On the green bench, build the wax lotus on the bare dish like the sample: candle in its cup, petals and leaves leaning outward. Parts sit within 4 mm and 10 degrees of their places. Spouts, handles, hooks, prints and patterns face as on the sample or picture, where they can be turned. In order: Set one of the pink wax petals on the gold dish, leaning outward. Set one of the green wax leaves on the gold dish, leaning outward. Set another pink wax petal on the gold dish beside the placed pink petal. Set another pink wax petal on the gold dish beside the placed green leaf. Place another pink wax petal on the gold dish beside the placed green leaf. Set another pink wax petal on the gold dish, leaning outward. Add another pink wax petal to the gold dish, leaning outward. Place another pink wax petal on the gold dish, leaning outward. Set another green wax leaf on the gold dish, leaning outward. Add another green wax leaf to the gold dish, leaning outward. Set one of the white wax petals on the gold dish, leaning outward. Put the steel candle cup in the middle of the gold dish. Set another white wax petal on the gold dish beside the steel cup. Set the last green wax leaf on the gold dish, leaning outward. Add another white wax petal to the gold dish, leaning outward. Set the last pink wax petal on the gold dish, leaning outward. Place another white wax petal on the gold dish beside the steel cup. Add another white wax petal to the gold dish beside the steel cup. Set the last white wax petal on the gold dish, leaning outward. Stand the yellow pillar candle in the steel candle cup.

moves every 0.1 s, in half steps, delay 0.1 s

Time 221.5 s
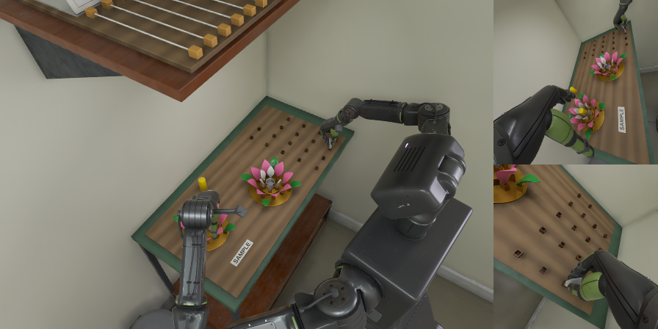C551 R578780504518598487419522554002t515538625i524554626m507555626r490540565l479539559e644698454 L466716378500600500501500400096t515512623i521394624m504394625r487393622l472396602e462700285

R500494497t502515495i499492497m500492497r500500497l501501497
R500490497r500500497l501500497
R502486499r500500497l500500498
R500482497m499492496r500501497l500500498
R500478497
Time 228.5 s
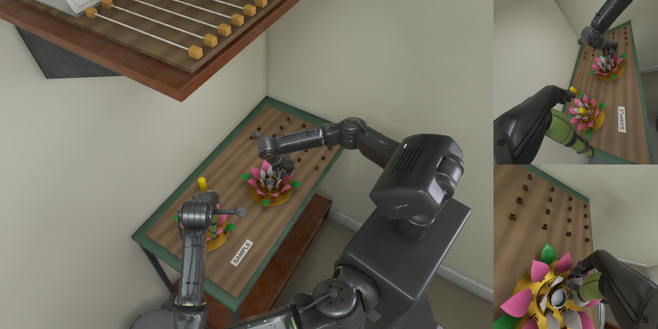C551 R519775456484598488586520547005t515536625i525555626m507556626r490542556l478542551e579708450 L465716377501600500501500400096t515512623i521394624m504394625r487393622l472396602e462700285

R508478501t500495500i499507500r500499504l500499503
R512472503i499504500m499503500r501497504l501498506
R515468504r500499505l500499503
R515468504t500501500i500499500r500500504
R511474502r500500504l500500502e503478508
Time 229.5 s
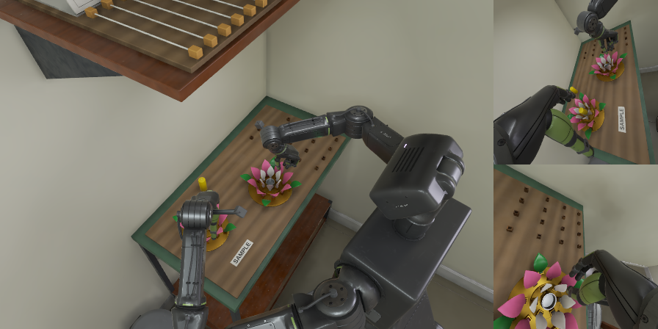C551 R522763457484598488586520547017t515531625i524563626m506563626r490540565l478540558e583698454 L465716377501600500501500400096t515512623i521394624m504394625r487393622l472396602e462700285

R503490500l500500501e494492499
Re497494500
hold
hold
hold
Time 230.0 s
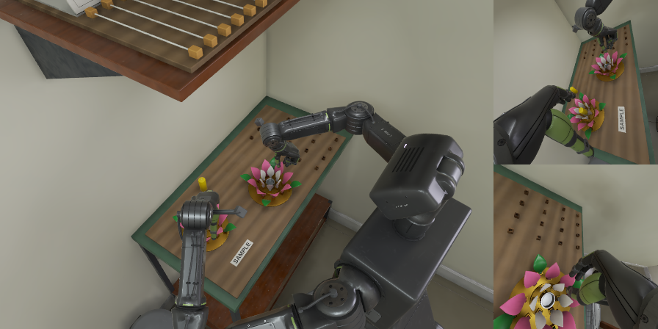C551 R522759457484598488586520547017t515531625i524563626m506563626r490541566l478540559e582694454 L465716377501600500501500400096t515512623i521394624m504394625r487393622l472396602e462700285

B500500501
B503500510
B509501526
B516501543
B520502555
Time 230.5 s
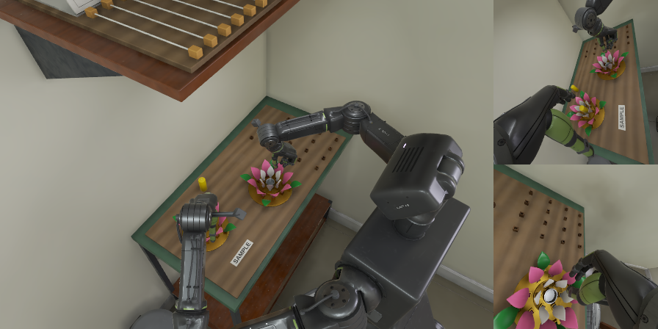C551 R518759456484598487584520550017t515531625i524563626m506563626r490541566l478540559e577694455 L463715374500600500505500400096t515512623i521394624m504394625r487393622l472396602e463700282

B522502561
B522502561
B520501554
R507494497500500500500 B515501541
B508501525
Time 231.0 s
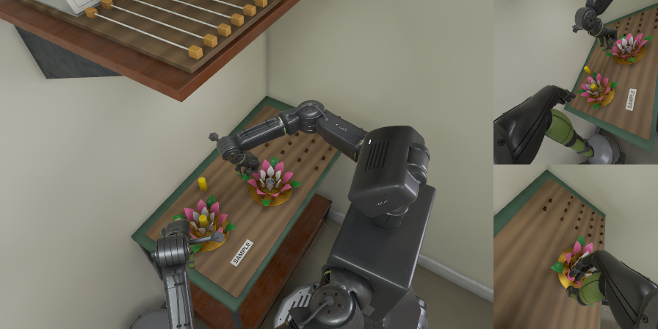C551 R482760445488598484572520567017t515531625i524563626m506563626r490541566l478540559e541694458 L447716354501600500526500404096t515512623i521394624m504394625r487393622l472396602e468700263

hold
hold
hold
hold
hold
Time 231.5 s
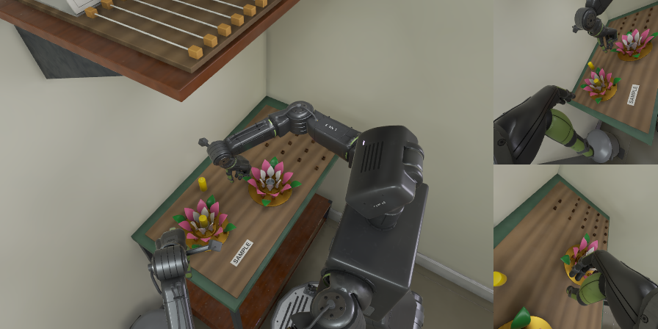C551 R477759442488598484569520570017t515531625i524563626m506563626r490541566l478540559e535694457 L446716349500600500531500405096t515512623i521394624m504394625r487393622l472396602e470700259

hold
hold
hold
hold
hold
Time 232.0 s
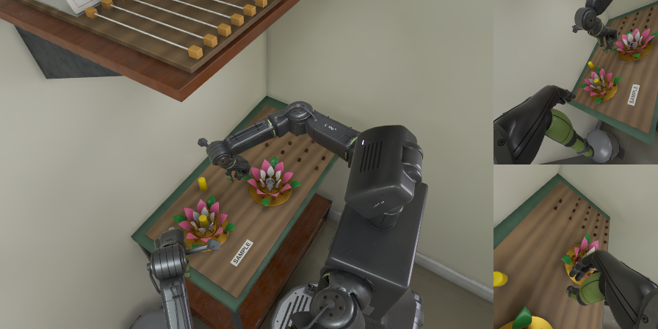C551 R476759442489598484569520570017t515531625i524563626m506563626r490541566l478540559e534694457 L445716349501600500531500405096t515512623i521394624m504394625r487393622l472396602e470700260

R497494503500494500500t500491500i500509500m500509500
R489490504502486499500t500486500i500514500m500513500
R479492508503478497500t500488500
R470496511505470496500
R459496515506466498500
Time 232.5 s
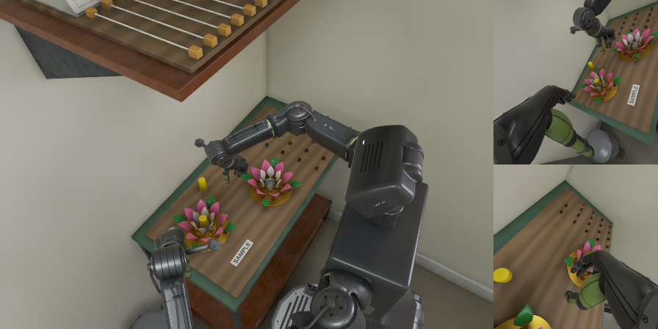C551 R474758443491598484561518577040t515519625i524575626m506574626r490541566l478540559e533693456 L445716349500600500531500405096t515512623i521394624m504394625r487393622l472396602e470700260

R450496516506464498500
R449498517506464498500
R449498517506464500500
R449498518506466500500
R449498518506466500500
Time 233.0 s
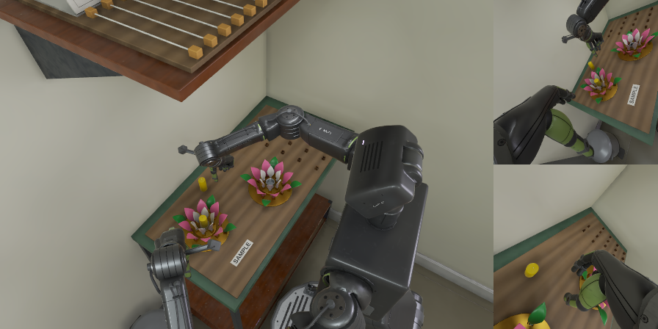C551 R460758447498599487532513594044t515517625i524576626m506576626r490541566l478540559e526692449 L445716349501600500531500405096t515512623i521394624m504394625r487393622l472396602e470700260

R449498518506464500500
R451502518507464502500
R456516514507466502500
R464534513507466502500e485516476
R474546510507464502500
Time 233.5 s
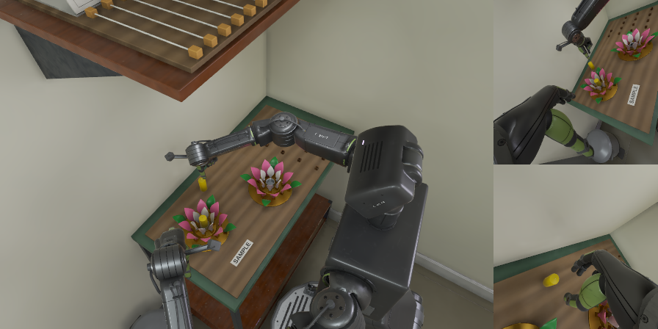C551 R445760452502600492499508600044t515517625i524576626m506576626r490541566l478540559e520693441 L445716349500600500531500405096t515512623i521394624m504394625r487393622l472396602e470700260

R485550505505466502500
R496542501503474503500
R503528501503484503500
hold
R504502499500498500500
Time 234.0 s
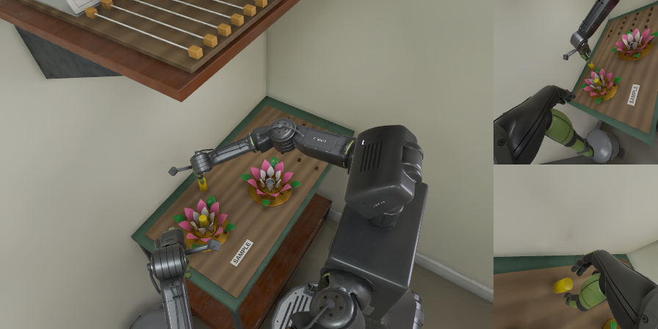C551 R441772454502600497473503596044t515517625i524576626m506576626r490541566l478540559e521698441 L445716349501600500531500405096t515512623i521394624m504394625r487393622l472396602e470700260

hold
hold
R504508501
R503520503501500502500
R503522501
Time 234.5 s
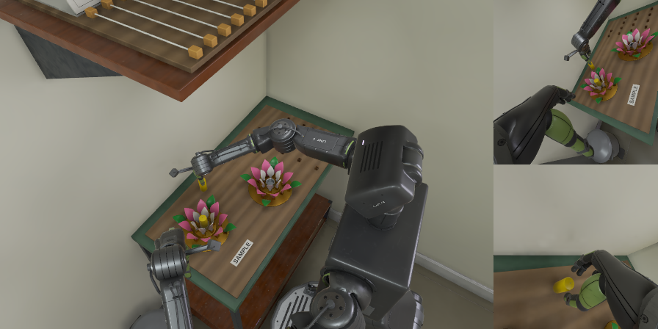C551 R441773453502600497472503596044t515517625i524576626m506576626r490541566l478540559e521699441 L445716349501600500531500405096t515512623i521394624m504394625r487393622l472396602e470700259

R503518501t500506500i500494500m500494500
R504516499
R504514499t500506500i500494500m500494500
Rt500505500i500494500m500494500
Rt500505500i500494500m500494500
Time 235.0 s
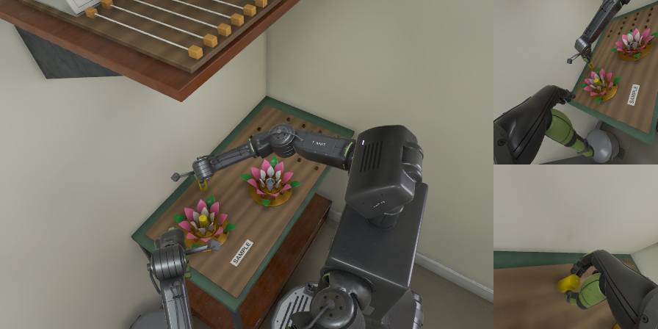C551 R441779453501600498472502596033t515523625i524571626m506570626r490541566l478540559e520702439 L445716349501600500531500405096t515512623i521394624m504394625r487393622l472396602e470700260

R504498501t500505500i500493500m500494500
Rt500501500i500493500m500497500
Rt500505499i500497499m500498499
Rt500511497i499496498m500496498r500500498l501500498
Rt501517495i499495497m500494497r500500497
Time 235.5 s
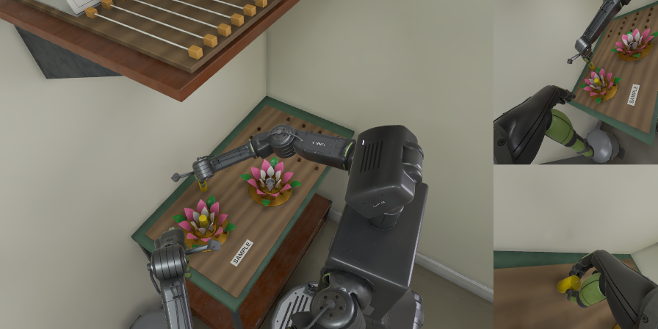C551 R441779453501600498472502596024t515525625i524564626m506564626r490541566l478540559e520702439 L445716349501600500531500405096t515512623i521394624m504394625r487393622l472396602e470700260

Ri499493498l501500497
R503496501t501515496i499492498m500492497r500500497
R503492501i498491498r500500497l500500498
R503488501l500500498
R504484501r500500497l500501498
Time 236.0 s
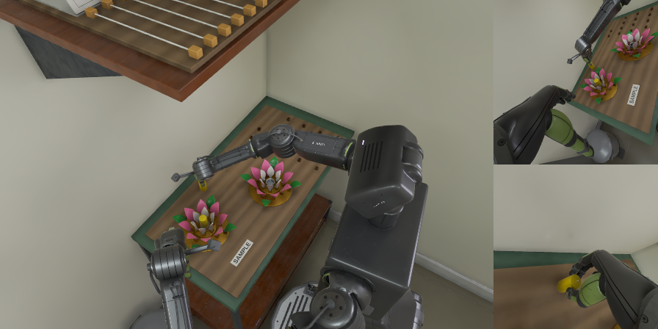C551 R441779453501600498472502596022t516528624i524565626m506565625r490540562l479540556e520702439 L445716349501600500531500405096t515512623i521394624m504394625r487393622l472396602e470700260

R509476501
R517466500r500501497l500501498
R532452499498498501500e521462541
R549436499498496501500
R559434500500496500500r500501498l500501498
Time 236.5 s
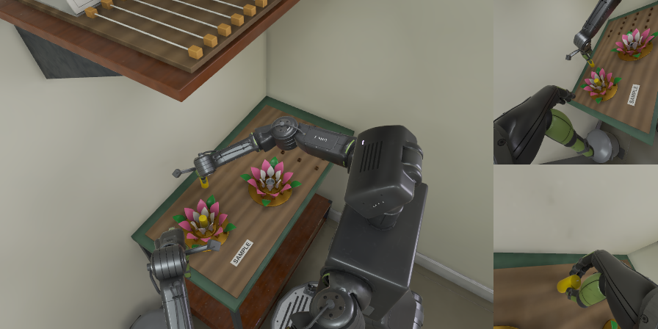C551 R444771453501600498471503596022t516527624i524565626m506565625r490541558l478541553e524697445 L445716349501600500531500405096t515512623i521394624m504394625r487393622l472396602e470700260

R558446500500496500500
R551458500499496498500
R547460500r499501499
R557456498499496498500e543472536
R578450497500496500500e561464544
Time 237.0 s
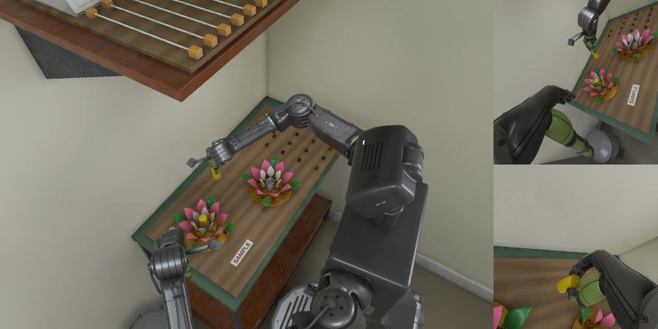C551 R458757453501600498468502595022t516527624i524565626m506565625r490542556l478542551e536687459 L445716349501600500531500405096t515512623i521394624m504394625r487393622l472396602e470700260

R593456498500496500500e569470543
R597476499499494498500e575482541
R597494499497494499500
R594496500500496500500
R593504498499496498500
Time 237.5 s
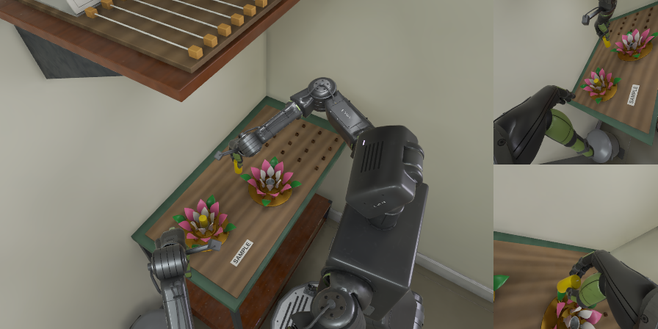C551 R480749453501600498463502593022t516527624i524565626m506565625r490542555l478542551e555681470 L446716349501600500531500405096t515512623i521394624m504394625r487393622l472396602e470700260

R593508498499494498500
R586520496499494498500e567508516
R578536497500496500500e559512510
R559550498500496500500
R538558499499494498500
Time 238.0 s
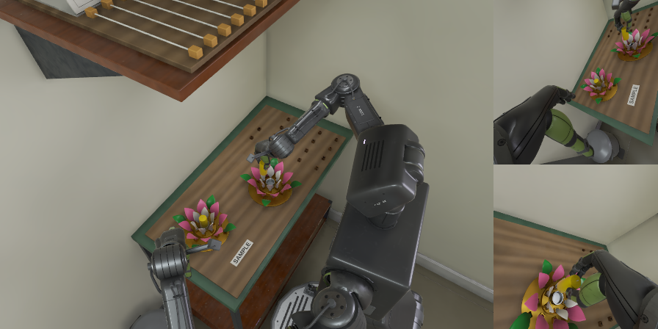C551 R504752452501600498459503591022t516527624i524565626m506565625r490542555l478542551e575683476 L445716349501600500531500405096t515512623i521394624m504394625r487393622l472396602e470700260

R519548499
R508532499500498500500
R504516499500498500500
hold
R501500497
